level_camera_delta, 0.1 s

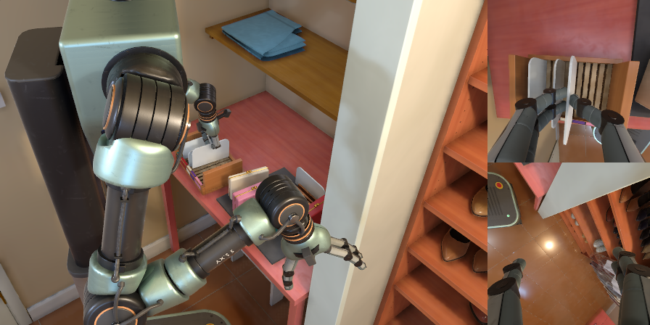R 157 787 565, 40 91 7, 91 -41 11, 126, tips 0 -75 146, 12 74 147, -12 74 147. L -108 1062 1293, 4 97 24, 51 19 -84, 0, tips 0 8 145, 12 -8 146, -12 -8 146. Base. Camera 1185, 0 66 75, 100 0 0

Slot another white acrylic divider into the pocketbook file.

R500500500 L500507499500501498501t500486493i500510496m500511495 B500500500
